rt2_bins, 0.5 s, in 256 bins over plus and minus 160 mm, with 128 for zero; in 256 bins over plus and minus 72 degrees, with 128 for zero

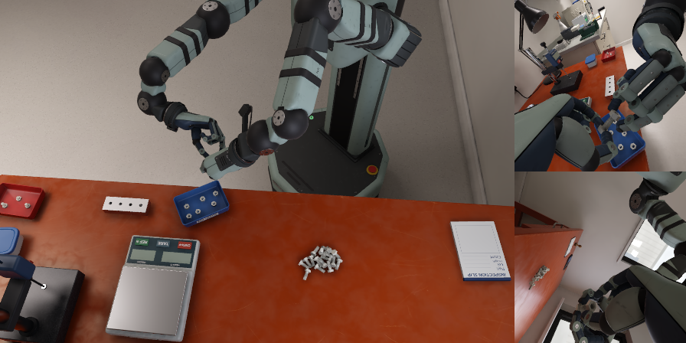R 574 126 183, 29 89 -36, -89 39 24, 12, tips 13 22 104, 13 57 105, 5 36 62, -8 34 55. L 585 154 161, -12 -35 -93, -96 28 2, 3, tips 16 -28 90, 16 -48 91, 5 -38 53, -9 -36 47. Camera 801 651 1006, -28 -43 -86, -78 63 -6

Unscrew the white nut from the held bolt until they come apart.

0 128 127 127 131 139 124 217 128 128 128 128 128 128 128 128 128 128 128 128 128 128 128 128 128 128 255 128 128 128 128 128 128 128 128 128 128 128 128
